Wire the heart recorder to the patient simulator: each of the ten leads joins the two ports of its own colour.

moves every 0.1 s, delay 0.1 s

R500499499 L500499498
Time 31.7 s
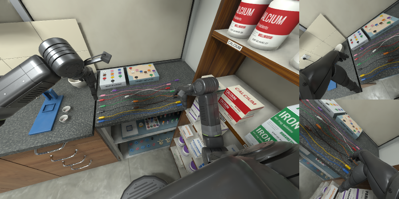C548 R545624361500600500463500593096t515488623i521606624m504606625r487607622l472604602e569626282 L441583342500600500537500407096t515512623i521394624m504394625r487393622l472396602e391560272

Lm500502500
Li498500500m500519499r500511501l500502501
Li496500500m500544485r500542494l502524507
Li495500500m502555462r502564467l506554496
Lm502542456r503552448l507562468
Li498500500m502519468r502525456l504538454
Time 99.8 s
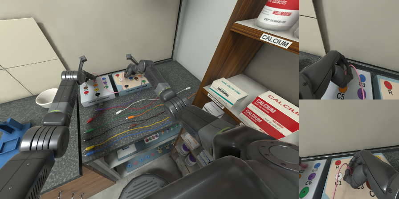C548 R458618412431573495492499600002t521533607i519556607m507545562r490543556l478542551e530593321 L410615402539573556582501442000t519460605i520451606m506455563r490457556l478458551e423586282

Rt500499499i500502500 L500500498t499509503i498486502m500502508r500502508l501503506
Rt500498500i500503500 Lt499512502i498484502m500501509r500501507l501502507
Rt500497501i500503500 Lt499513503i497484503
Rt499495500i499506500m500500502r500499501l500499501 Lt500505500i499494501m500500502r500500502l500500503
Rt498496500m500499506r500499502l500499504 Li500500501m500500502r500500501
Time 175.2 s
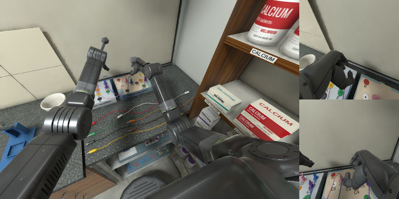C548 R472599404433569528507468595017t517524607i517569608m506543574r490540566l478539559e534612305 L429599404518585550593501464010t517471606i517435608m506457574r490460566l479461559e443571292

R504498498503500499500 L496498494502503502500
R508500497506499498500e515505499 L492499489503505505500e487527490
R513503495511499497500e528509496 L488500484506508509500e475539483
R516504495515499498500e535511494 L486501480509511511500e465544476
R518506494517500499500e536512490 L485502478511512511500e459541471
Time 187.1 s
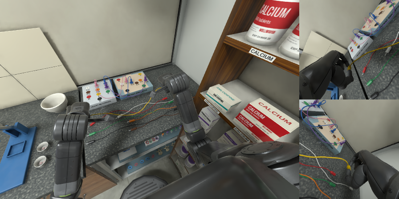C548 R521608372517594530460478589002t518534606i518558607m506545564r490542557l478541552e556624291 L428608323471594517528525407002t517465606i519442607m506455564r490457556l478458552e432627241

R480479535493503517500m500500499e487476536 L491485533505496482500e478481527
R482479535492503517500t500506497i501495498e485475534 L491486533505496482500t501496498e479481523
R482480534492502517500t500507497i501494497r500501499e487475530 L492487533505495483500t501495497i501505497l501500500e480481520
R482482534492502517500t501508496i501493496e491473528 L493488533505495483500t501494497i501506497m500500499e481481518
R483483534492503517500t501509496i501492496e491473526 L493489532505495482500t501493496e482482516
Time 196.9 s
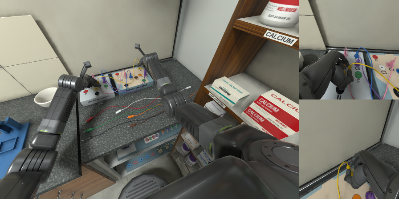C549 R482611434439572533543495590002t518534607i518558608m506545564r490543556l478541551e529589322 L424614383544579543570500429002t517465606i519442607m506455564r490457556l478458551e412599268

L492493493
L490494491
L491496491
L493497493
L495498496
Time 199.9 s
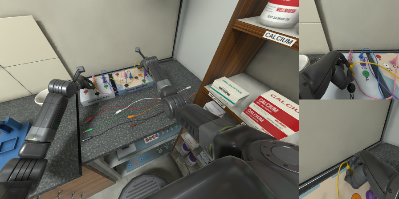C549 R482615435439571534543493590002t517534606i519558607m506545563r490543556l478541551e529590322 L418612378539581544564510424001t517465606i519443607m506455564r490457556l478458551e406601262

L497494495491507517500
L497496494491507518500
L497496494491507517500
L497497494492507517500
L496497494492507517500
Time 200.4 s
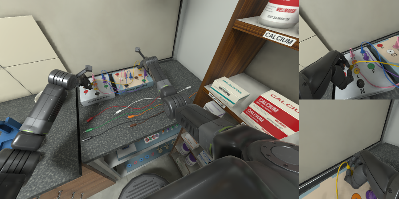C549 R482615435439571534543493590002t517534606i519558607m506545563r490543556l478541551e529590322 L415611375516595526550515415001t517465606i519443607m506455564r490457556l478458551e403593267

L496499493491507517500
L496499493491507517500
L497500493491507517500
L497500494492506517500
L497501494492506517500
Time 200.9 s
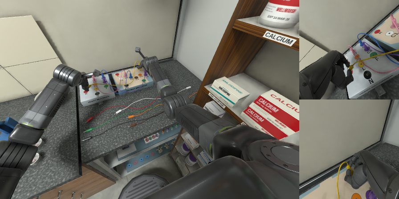C549 R482615435439571534543493590002t517534606i519558607m506545563r490543556l478541551e529590322 L412611371488599511534515407001t517465606i519443607m506455564r490457556l478458551e402588270

L497502494492507517500
L497503493491507517500e499491505
L497504494491507517500e499490505
L497505494492507517500e501494504
L497506494492507517500
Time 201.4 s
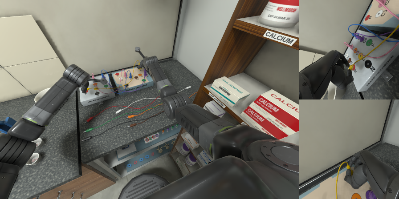C549 R482614434439571534543493590002t517534606i519558607m506545563r490543556l478541551e529591322 L409612368459591500518508402001t517465606i519443607m506455564r490457556l478458551e402583272

L499507494492506516500
L499507496493505513500
L500507498495504509500
L500506498498502505500
R500500499 L501506499
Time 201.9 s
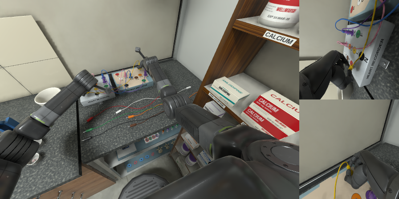C549 R482615434439571534543493590002t517534606i519558607m506545563r490543556l478541551e529591322 L407616366440579495508500400001t517465606i519443607m506455564r490457556l478458551e403582274

L500504499
L500503499
L500501499
hold
hold
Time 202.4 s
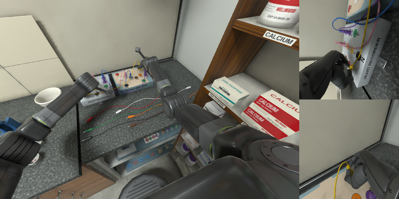C549 R482615435439571534543493590002t517534606i519558607m506545563r490543556l478541551e529590322 L407618366439579495508500400001t517465606i519443607m506455564r490457556l478458551e404583273

L501500499
Lt500497499
Lt500499500i500501500
Lt500501500i500499500
Lt500502500i500498500
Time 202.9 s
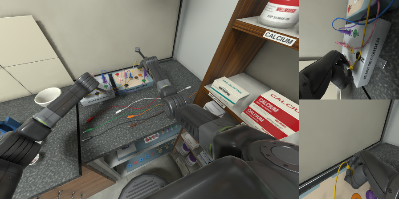C549 R482615435439571534543493590002t517534606i519558607m506545563r490543556l478541551e529590322 L407618366439579495508500400001t517465606i519443607m506455564r490457556l478458551e404584273

Lt500503500
Lt500503500i499497500m500500501r500501501l500500501
Li499497500m500501505r500500503l500500503
Li500497501m500500506r500502506l501502505
Lt501502501i500497501m500500506r500501503l501503504
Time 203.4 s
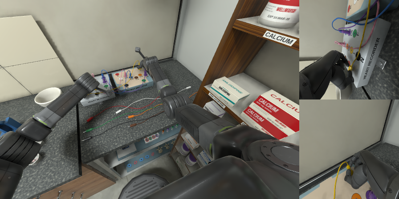C549 R482615435439571534543493590002t517534606i519558607m506545563r490543556l478541551e529590322 L407618366439579495508500400005t517468606i518439607m506456567r490457558l478458553e404584273

L500499499501500502500m500500506r500503504l501502504
L501500499501500504500r500502504l501501503
L502502499501500506500l500500502
L503502499502500508500l500500502
L502503499503499509500r500499501
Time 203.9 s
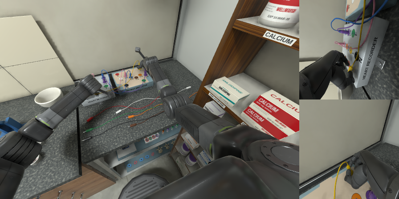C549 R482615435439571534543493590002t517534606i519558607m506545563r490543556l478541551e529590322 L407619366435576496508502400008t517470607i518437608m506456574r490461565l479461558e404584274

L502502499503499509500r500499501
L502501499502500507500
L502502499501500505500
Lt501500500
hold
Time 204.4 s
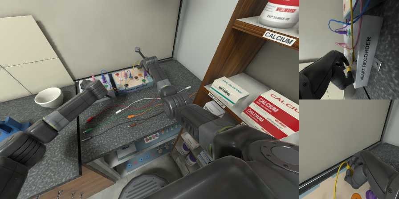C549 R482615435439571534543493590002t517534606i519558607m506545563r490543556l478541551e529590322 L408619366425567498508507401008t516470606i518437608m506456574r490460566l479461560e406586274

Lt502500500
Lt502495500i500505500m500500501
hold
Li500505500
Li500504500
Lt501501500i500502499
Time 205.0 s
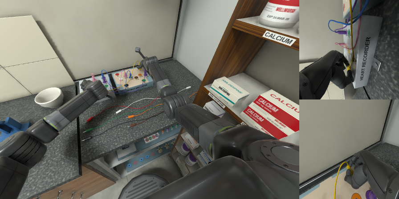C549 R482615435439571534543493590002t517534606i519558607m506545563r490543556l478541551e529590322 L408620366425566498509507401003t516466606i518440608m507456574r490460566l479461560e407586274

Lt502497498i501505497m500500497r500500498l500500498
Lt502494496i502508495r500500497l501500497
Lt502493496m500500497
Lt502491497i502509496m500500497r500500497l501499497
Lt501492497m500500497r500500497
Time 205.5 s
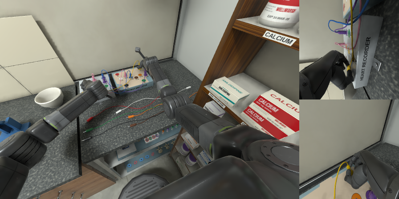C549 R482615435439571534543493590002t517534606i519558607m506545563r490543556l478541551e529590322 L408620366425566498509507401002t517466605i519442607m507456572r490460563l479461557e407586274

Lm500500497l500500498
Lm500500497r500500497l500500498
Lt501491496i501510495m500500497l500500498
hold
Lm500500497r500499498l500499498
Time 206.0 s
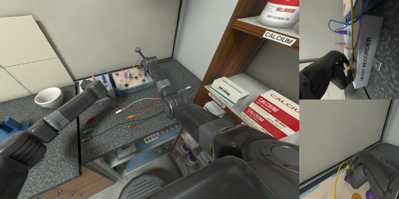C549 R482615435439571534543493590002t517534606i519558607m506545563r490543556l478541551e529590322 L408619366425566498509507401001t517465606i519442608m507456567r490460559l479460554e407586274

Rt502515492i502488493
Rt503518490i503486491
R500501500i503485491 Lm500499498r500499499l500499499
R500502500i503485491
R500503499t502518489
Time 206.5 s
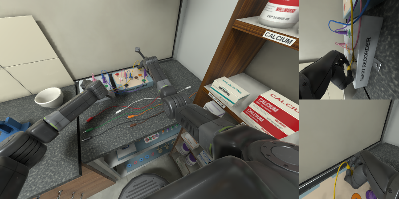C549 R482615435439571534543493590002t518534607i518558607m506545563r490543556l478541551e529590322 L408619366425566498509507401001t517466606i519442608m507456564r490459557l478459552e407586274

R500504499 Lr499499499
R500505499
R500505499
R500506499
hold
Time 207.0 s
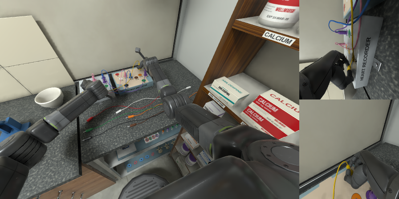C549 R482615435439571535543493590001t519534606i518557607m506545563r490543556l478541551e529590322 L408619366425566498509507401002t517465606i519442608m507455562r490458556l478458551e407586275

Rt501513493i502489494
Rt501512494l500500499
Rt499496503i499502504m500499512r500497510l501498508
Rt499501502i500499502
Rt499501500m500500509
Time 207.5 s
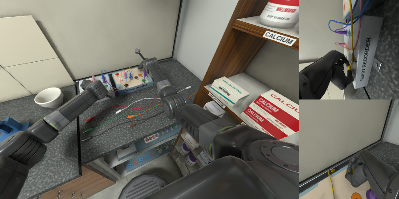C549 R482617435439571534543493590000t519541605i520552606m506544565r490542558l478541552e529590322 L408619366425566498509507401002t517466606i519442608m507455562r490458556l478458551e407586274

Rt501509495i502492495m500501500r500501500l500500501
Rt502515490i503486490m500500497r500500497l500500497
Rt501510494i500491494m500500497r500500497l501500497
Rt501505498i498496498m500500497r500500497
Rt501500500i499500500m500500497r500500497l501501498
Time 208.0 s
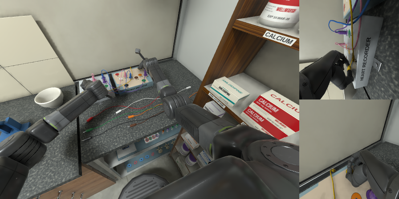C549 R482617435439571534543493590000t517542605i521551607m506544571r490540563l479539557e529590322 L408619366425566498509507401002t517466606i519442608m507455562r490458556l478458551e407586274

Rm500500497l500500498 L500501499
Ri500500499m500500497r500501498l500500498
Rl500501499
Rm500500499l500501500 L500499499500500500500
Rm500500501
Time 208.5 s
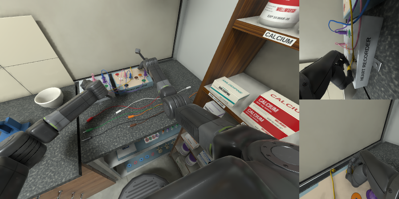C549 R482617435439571534543493590000t517541605i519553607m506544567r490541560l479540554e529590322 L408619366425566498509507401002t517466606i519442608m507455562r490458556l478458551e407586274

Rr500500501
hold
hold
L501496499500500499500t501493497i501509495r500499500
L502493499501499498500t501496498i500506496r500499499
L503491498502498496500t501497499i500505497r500499500
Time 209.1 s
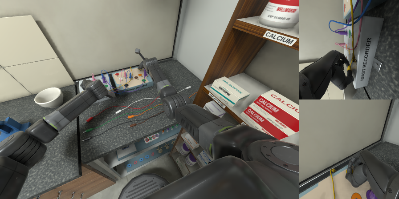C549 R482617435439571534543493590000t517541605i519553607m506544568r490541560l479541554e529591321 L408619366426567498509507401002t517466606i519442608m507455562r490457556l478458551e407586274

L503492496503498494500m500500501
Ri500498500 L503492495503498493500
L504492494504497491500
L505491492505496490500
L506492490505496488500
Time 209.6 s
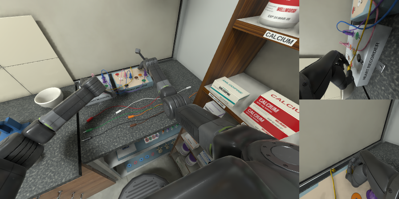C549 R482617434439571534543493590000t517541605i519552608m507544568r490541560l479541554e529591321 L410615364435576499514511402002t518466606i518442608m507455563r490457556l478458551e405586273

L506492488505496487500
L507492486506495486500
L507492484506495485500
L508492483507494483500
L508493482507494483500
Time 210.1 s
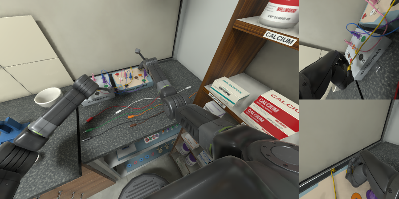C549 R482617434439571534543493590000t517541605i519552608m507544568r490541560l479541554e529591321 L415612358456589503525516405002t518466606i518443608m507455563r490457556l478458551e401589268

L508494481507494483500e491509484
L508495480507494483500
L508495479507494483500
Rt500502500i500498499 L508496478507495483500
L508496478507495483500
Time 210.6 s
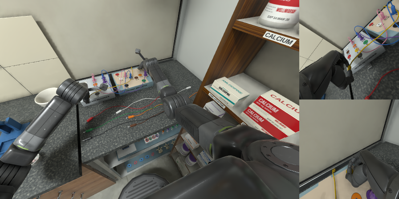C549 R482617435439571534543493590000t517541605i519552608m507544568r490541560l479541554e529590322 L420610349484598513541518411002t518466606i518443608m507455563r490457556l478458551e397595259

L508496478507494483500
Rt501502499 L508497478507494483500
L507498478507494483500
L507498477507495483500
L507498477507495483500
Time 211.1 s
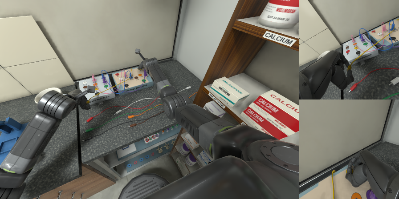C549 R482617435439571534543493590000t517541606i519552608m507544568r490541560l479541554e529590322 L425609338512596525555515418002t518466606i518442608m507455563r490457556l478458551e396603248

L507499477507494483500e498514472
Rt500501499 L507500478506495484500
L506499479506495486500t499495498
Ri501499499 L505499481506496487500t500496498i500503499
L504500483505496488500t500496498i500503499
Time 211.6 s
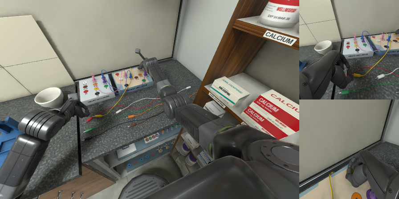C549 R482617435439571534543493590000t517541606i519552608m507544568r490541560l479541554e529590322 L429608328534586538565507425000t517462605i519447606m507455563r490457556l478458551e395610233

L504500485504497490500t500499502i500502502m500501511r500503510l501503509
L504500486503497491500t500498502
Ri500498499 L502500488503498493500t500498502
L501500491502498495500t500496500l500500502
Rt501502500 Lt501497498i501504498
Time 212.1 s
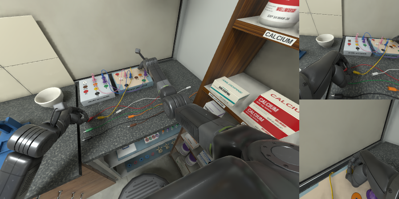C549 R482617435439571534543493590000t517541606i520552608m507544568r490541560l479541554e529590322 L430608321546576546570501428000t517460607i519448608m507456574r490460566l479461560e397615222

Ri500498499 L501499498501500499500i501503498m500500497r500500497l500500498
Ll501500497
Lt500498499i500503499m500500497r500500497
Lm500500497r500499498l501499498
R502494498500499499500t500500499i500500499m500500501l500500501 Lr500499498l500499498
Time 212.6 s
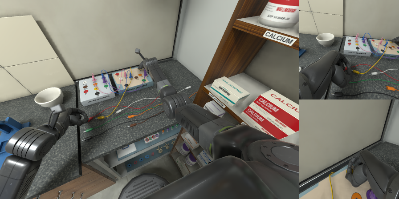C549 R482617435439571534543493590000t517541606i519552608m507544568r490541560l479541554e529590322 L431608321547575546570501429000t518460606i519449608m507456571r490460563l479461557e397615219

R503487497501498498500t500496500i499505500m500500502r500500502l501499502 Lr500499498
R504481497501494495500t500491502i499510500m500500505r500499505l500499504 Lm500500499
R503481497501490491500t500490501i498511500m500500505l500499504
R502482498501487488500m500499504l500499503
R500484498501485487500m500500502 Li501502499
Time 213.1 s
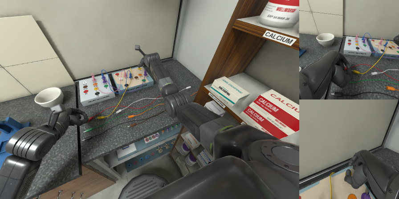C549 R483610434443577529532488594006t517532607i518563607m507544573r490540565l479539559e531590323 L431608321547575546570501429000t517460606i519449608m507456569r490459561l479460555e397615219

R499487498501484488500r500500501 Lt501498499
R499489498501485488500
R499491498502485489500 Li500502498
R498491497502485489500
R498493498503485489500 Lt500499499
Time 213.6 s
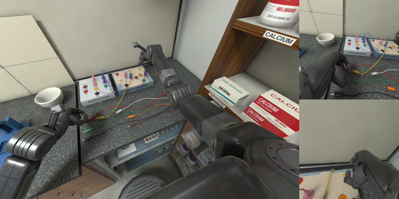C549 R483605433454587517503482598009t517530607i518565607m507544574r490540566l479539559e533581327 L431608321547575546570501429000t518460606i520449608m507456568r490459561l479460555e397615219

R498493498504485489500 Li500501499
R498495498505485489500
R498495498506485489500
R498496497506485489500
R498496497507485490500
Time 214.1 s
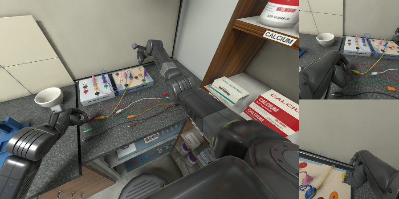C549 R482603432469594514473477593009t517530607i518565607m507544574r490540566l479539559e532574330 L431608321547575546570501429000t518461606i519449607m507456568r490459561l479460555e397615219

R498497498507485490500
R498498498508486490500
R497498497509486490500
R497499497509486490500
R497499498509486490500
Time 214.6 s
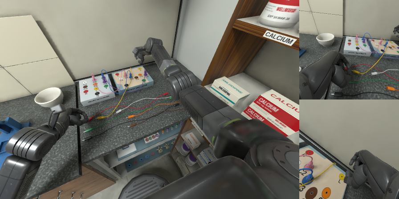C549 R481603431482596521445472579009t517530607i518565607m507544574r490540566l479539559e532571331 L431608321547575546570501429000t518461606i519449607m507456568r490459561l479460555e397615219

R497499497509487491500
R497501497509487491500
R497502497510487490500 Lt500498499
R496500497511487490500
R495502496511488489500
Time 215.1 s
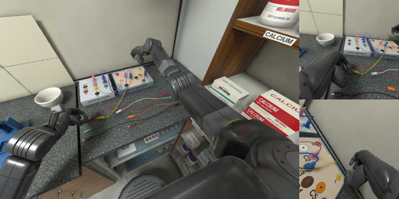C549 R479603431492594534424472559009t517530607i518565607m507544574r490540566l479539559e531570331 L431608321547575546570501429000t517460606i519449607m507456568r490459561l479460555e397615219

R494503496510488489500
R493504495510489489500
R492504495511489489500
R491505495512490489500
R489506494511490489500
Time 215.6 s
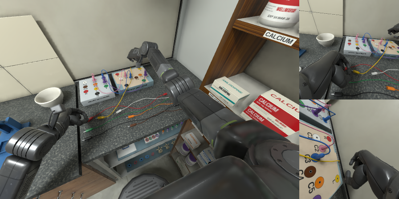C549 R476605430502586551409480537009t517530607i518565607m507544574r490540566l479539559e531575329 L431608321547575546570501429000t517460606i519449607m507456568r490459561l479460555e397615219

R488507493511491489500
R487508493511491488500
R488510493511491487500 Li500502499
R490510494509493489500
R494510496506495492500
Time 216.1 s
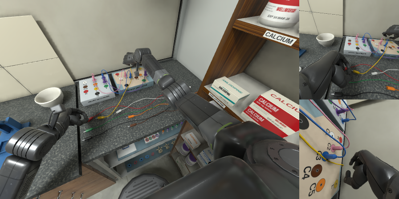C549 R470610428509573568402495519009t517530607i518565607m507544574r490540566l479539559e529580327 L431608321547575546570501429000t517460606i519449607m507456568r490459561l479460555e397615219

R498506498504496496500
R500503499501498498500
hold
hold
hold
